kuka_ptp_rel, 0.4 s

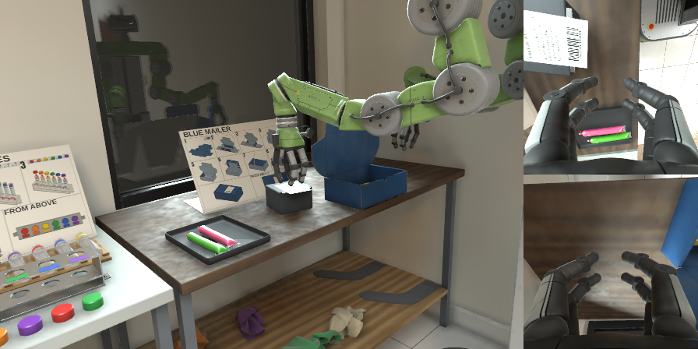R joints 23 -17 78 46 46 -122 -69, 507 -362 136, 16 0 -99, 1 100 0, 31, tips 19 -24 147, 18 23 146, -18 24 147, -18 -23 147. L joints 9 -17 77 47 56 -143 38, 485 263 138, -4 0 -100, -99 16 4, 35, tips 18 26 146, 18 -26 147, -18 -26 147, -18 26 147. Torso joints 714. Base. Camera -330 1006 426, 76 -60 -24, -63 -78 -7

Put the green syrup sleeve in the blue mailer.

R: PTP_REL {A1 0.02, A2 -0.06, A3 0.03, A4 0.04, A5 0.01, A6 -0.01, A7 -0.01}
R: GRIP(31.6)
L: PTP_REL {A1 11.61, A2 12.63, A3 -13.87, A4 1.77, A5 -0.93, A6 0.80, A7 -38.54}
